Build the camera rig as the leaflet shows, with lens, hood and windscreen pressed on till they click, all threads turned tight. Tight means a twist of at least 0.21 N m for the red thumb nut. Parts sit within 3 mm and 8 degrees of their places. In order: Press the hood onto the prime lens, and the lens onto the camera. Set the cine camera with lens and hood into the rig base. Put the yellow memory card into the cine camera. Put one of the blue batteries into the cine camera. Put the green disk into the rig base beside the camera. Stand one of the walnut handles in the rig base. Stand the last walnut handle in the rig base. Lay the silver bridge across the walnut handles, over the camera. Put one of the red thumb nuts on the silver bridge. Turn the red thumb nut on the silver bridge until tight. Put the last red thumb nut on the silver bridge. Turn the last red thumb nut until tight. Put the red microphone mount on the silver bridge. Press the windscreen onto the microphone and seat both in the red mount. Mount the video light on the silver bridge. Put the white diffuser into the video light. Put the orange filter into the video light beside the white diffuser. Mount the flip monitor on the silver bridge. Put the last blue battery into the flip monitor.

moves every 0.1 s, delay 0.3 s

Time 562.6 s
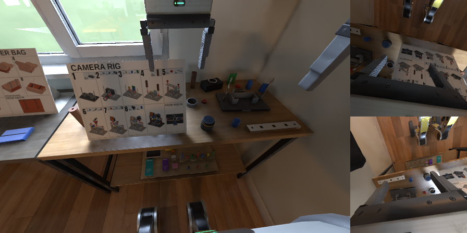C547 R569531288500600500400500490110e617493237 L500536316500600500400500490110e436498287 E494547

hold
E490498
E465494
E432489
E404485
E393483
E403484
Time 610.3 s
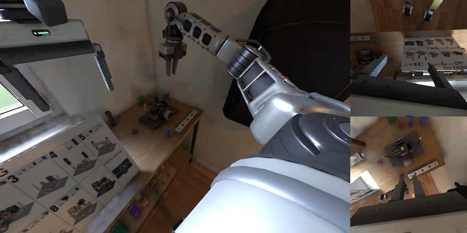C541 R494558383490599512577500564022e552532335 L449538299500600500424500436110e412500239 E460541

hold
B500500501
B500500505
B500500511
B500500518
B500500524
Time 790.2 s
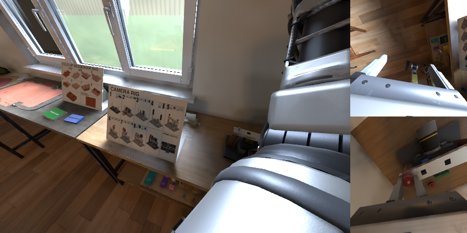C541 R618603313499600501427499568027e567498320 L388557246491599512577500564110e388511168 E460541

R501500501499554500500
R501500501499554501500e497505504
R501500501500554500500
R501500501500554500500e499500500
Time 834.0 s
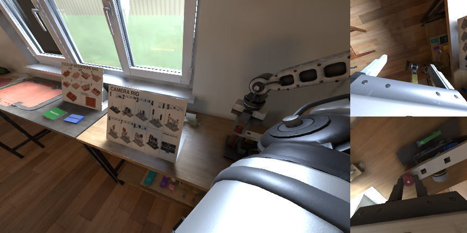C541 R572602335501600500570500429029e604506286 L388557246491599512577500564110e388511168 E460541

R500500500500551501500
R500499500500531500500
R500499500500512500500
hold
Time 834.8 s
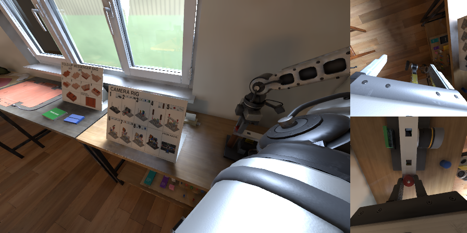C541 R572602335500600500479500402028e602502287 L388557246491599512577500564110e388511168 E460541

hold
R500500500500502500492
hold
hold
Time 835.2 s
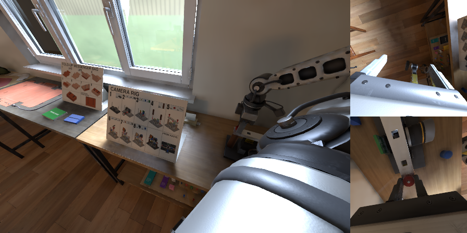C541 R572602335500600500454500411029e602502287 L388557246491599512577500564110e388511168 E460541

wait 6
R500501500500500500512
hold
hold
hold
hold
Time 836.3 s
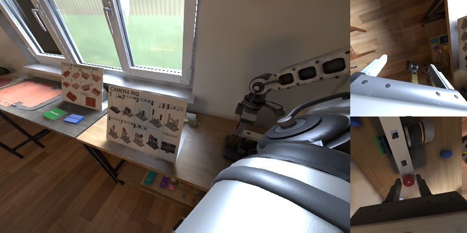C541 R572602335500600500454500411041e602502287 L388557246491599512577500564110e388511168 E460541

hold
R499493500
R498482500
R492468500
R483455500
R476447500e498490486
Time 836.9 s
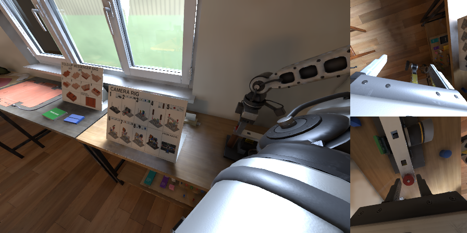C541 R572601335500600500453500412041e601502287 L388557246491599512577500564110e388511168 E460541

R474444500e498492490
R474444500
R474444501
R474444501
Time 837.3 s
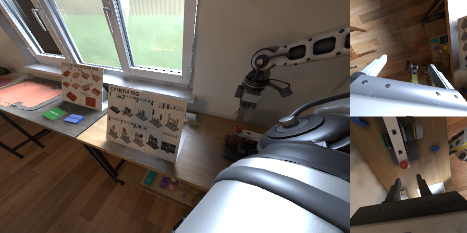C541 R565583335501600501453501411041e601497280 L388557246491599512577500564110e388511168 E460541

R473444500
R476450500
R482462501
R489476501
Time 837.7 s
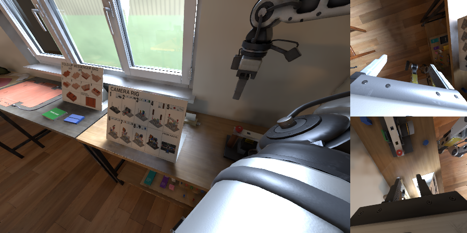C541 R552555335501600501454501411041e598492279 L388557246491599512577500564110e388511168 E460541

R495490501
hold
hold
hold
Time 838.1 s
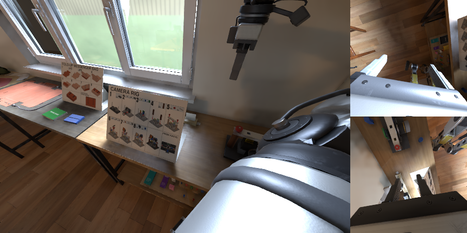C541 R546540335501600500454501411041e593486280 L388557246491599512577500564110e388511168 E460541

R500500500
hold
R500501500500499501500
R500504500500497503500e507509503
R501507500499495505500e510514504
R500509501498493506500e512517505
R498511501498490508500e513520507
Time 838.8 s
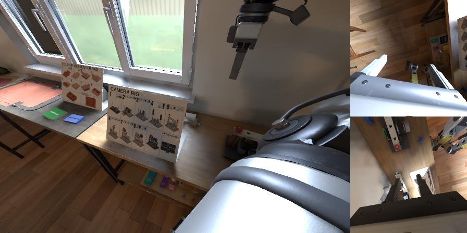C541 R545540335500600500454500411041e593487281 L388557246491599512577500564110e388511168 E460541

R496513501498487510500e514525509
R493516501499484511500e514530511
R488518501499481512500e513533514
R483518501500479513500e511537518
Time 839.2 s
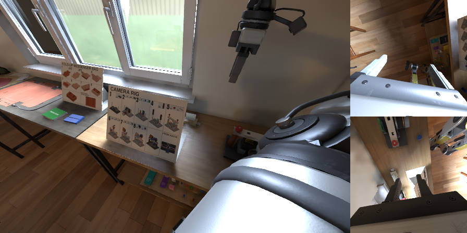C541 R545544335490599497464494407041e598494283 L388557246491599512577500564110e388511168 E460541

R477518500501476514500e507539521
R471517498502472515500e502540525
R464516496504470515500e496539528
R458513494506468515500e489538532
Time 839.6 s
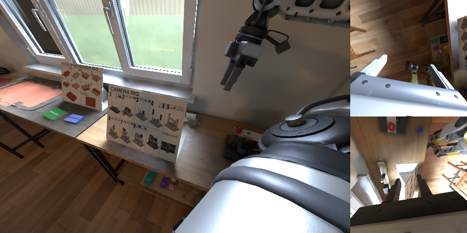C541 R540552336474596491493489401041e604509289 L388557246491599512577500564110e388511168 E460541

R454509492507465515500e482533535
R451504489510463514500e477526536
R449500485512462514500e470521536
R449497482514461513500e465514536 Le500499501
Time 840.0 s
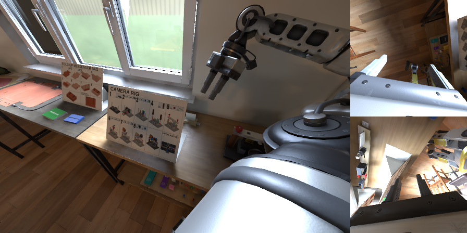C541 R524559334459589480540498408041e602526302 L388557246491599512577500564110e388511168 E460541

R450494479516460511500e460505534 Le500500501
R452491476517460509500e457496531 Le500501499
R457490475518461508500e456489526
R462490475519462507500e456482521
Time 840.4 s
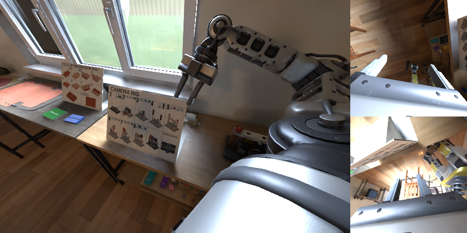C541 R505560329455584470578521441041e589536318 L388557246491599512577500564110e388511168 E460541

R466491474520463505500e459476516
R471492476520466503500e460473511
R476493478519468501500e463471506
R481495481519470500500e466469501
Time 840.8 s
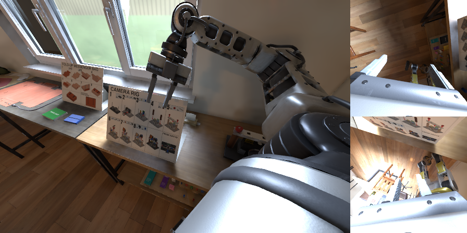C541 R483555317465588469591540512041e569532330 L388557246491599512577500564110e388511168 E460541

R484496484518474499500e471470498
R488496487516477498500e474472495
R490497490514480497500e477474493
R492498493512484497500e482477492
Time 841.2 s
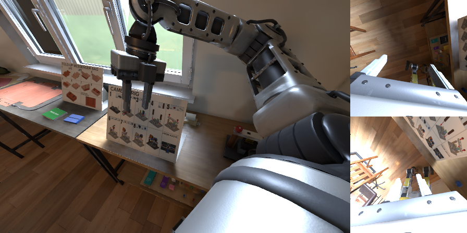C541 R473552308475595480573532560041e553518333 L388557246491599511577500564110e388511168 E460541

R495498495510487498500e487482493
R497499497508490498500e491486494
R498499498506493498500
hold
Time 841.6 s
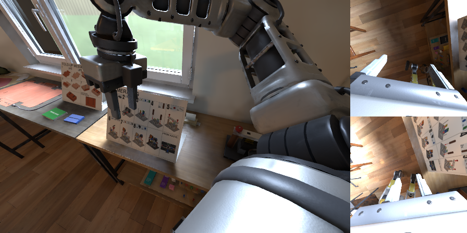C541 R467551303484599498547509588041e542507330 L388557246491599511577500564110e388511168 E460541

R499500500501499500500
hold
hold
hold
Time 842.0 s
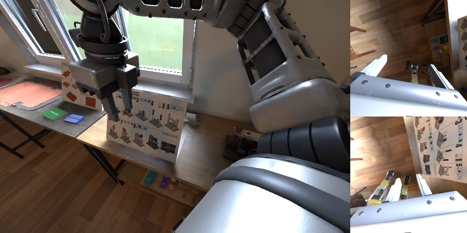C541 R466551302486599505537500593041e539502328 L388557246491599512577500564110e388511169 E460541

B500500504
B500500515
B500500529
L499500499 B500500543
R499499499 B500500554
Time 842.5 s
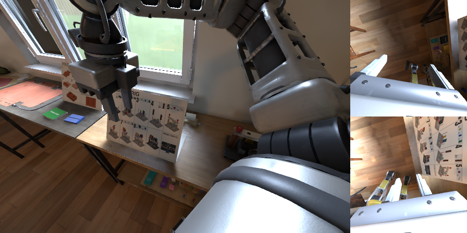C541 R466551302486599506536500593041e539502328 L388557246491599512577500564110e388511168 E460541

L500500499 B500500563
L500500499 B500500569
L500500499 B500500571
B500500570
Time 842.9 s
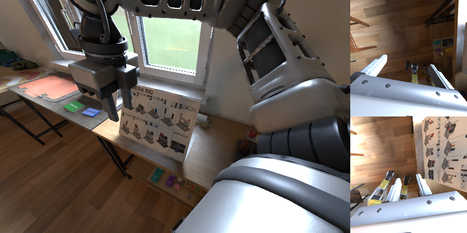C541 R466551302486599506536500593041e536502329 L388557246491599512577500564110e389511165 E460541

B500500566
B500500560
B500500550
B500500538
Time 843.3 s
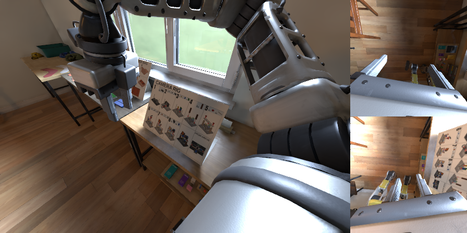C541 R466551301486599506536500593041e539502328 L388557246491599512577500564110e388511168 E460541

L500500501 B500500525
B500500511
R501501501 L501500502 B504500502
B513500499
